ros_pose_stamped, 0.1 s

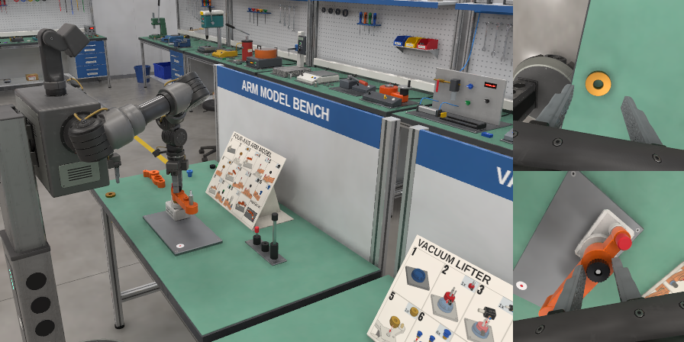R 454 29 138, 0 0 -100, 68 74 0, 37. L 305 415 65, 0 0 -100, 100 0 0, 66. Base. Camera -312 -1655 907, 52 77 -36, 83 -56 0
right_pose: {position: {x: 0.4540, y: 0.0288, z: 0.1384}, orientation: {x: 0.364, y: 0.931, z: -0.001, w: 0.001}}
right_gripper: {position: 0.0367}
left_pose: {position: {x: 0.3054, y: 0.4150, z: 0.0654}, orientation: {x: 0.707, y: 0.707, z: 0.000, w: 0.001}}
left_gripper: {position: 0.0655}
base: {forward: 0.0000, left: 0.0000, turn_left: 0.000}

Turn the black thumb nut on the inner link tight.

right_pose: {position: {x: 0.4535, y: 0.0282, z: 0.1382}, orientation: {x: 0.264, y: 0.964, z: -0.001, w: 0.001}}
left_pose: {position: {x: 0.3051, y: 0.4148, z: 0.0653}, orientation: {x: 0.707, y: 0.708, z: 0.001, w: 0.001}}
